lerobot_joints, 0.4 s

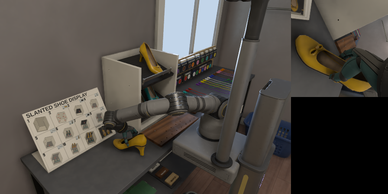R joints -77 69 -50 70 21 89 108, 376 268 68, -26 -4 -97, 14 -99 0, 49, tips 13 10 105, 20 72 105, 6 70 105. Torso joints 573. Base. Camera -243 882 773, 58 -68 -45, -75 -66 2
{"j1.pos": -76.9, "j2.pos": 68.6, "j3.pos": -50.4, "j4.pos": 70.3, "j5.pos": 21.2, "j6.pos": 89.1, "j7.pos": 107.9, "grip.pos": 60, "thumb_x.pos": 12.5, "thumb_y.pos": 9.6, "thumb_z.pos": 104.6, "index_x.pos": 20.2, "index_y.pos": 71.7, "index_z.pos": 105.5, "middle_x.pos": 5.5, "middle_y.pos": 70.1, "middle_z.pos": 104.9, "t1.pos": 573.2, "forward.pos": 0.0, "left.pos": 0.0, "turn_left.pos": 0.0}

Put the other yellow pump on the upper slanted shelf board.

{"j1.pos": -80.2, "j2.pos": 60.5, "j3.pos": -54.1, "j4.pos": 71.0, "j5.pos": 12.2, "j6.pos": 93.8, "j7.pos": 98.8, "grip.pos": 42, "thumb_x.pos": 14.5, "thumb_y.pos": 35.4, "thumb_z.pos": 99.6, "index_x.pos": 19.0, "index_y.pos": 57.5, "index_z.pos": 104.3, "middle_x.pos": 5.2, "middle_y.pos": 57.8, "middle_z.pos": 102.2, "t1.pos": 573.3, "forward.pos": 0.1, "left.pos": 0.2, "turn_left.pos": 0.0}
